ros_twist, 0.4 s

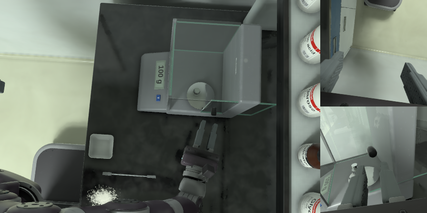R 293 -642 1080, 97 -22 -13, -23 -97 1, 23. L 346 -53 1214, 0 0 -100, 0 100 0, 94. Camera 210 -509 1929, 16 1 -99, 7 -100 0

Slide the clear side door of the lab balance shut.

right_twist: {linear: {x: 0.003, y: -0.087, z: 0.040}, angular: {x: 0.01, y: 0.00, z: 0.06}}
right_gripper: {position: 0.023}
left_twist: {linear: {x: 0.001, y: -0.001, z: 0.000}, angular: {x: 0.00, y: 0.00, z: 0.00}}
left_gripper: {position: 0.094}
